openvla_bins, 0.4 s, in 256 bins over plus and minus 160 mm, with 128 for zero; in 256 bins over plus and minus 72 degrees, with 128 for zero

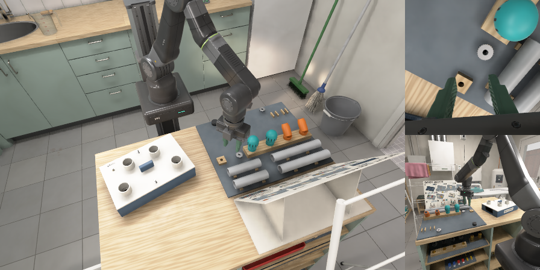R 110 40 910, 5 67 74, 83 39 -40, 41. Base. Camera 800, -5 -67 -74

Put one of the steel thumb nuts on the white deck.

151 141 150 129 144 146 95 128 128 128
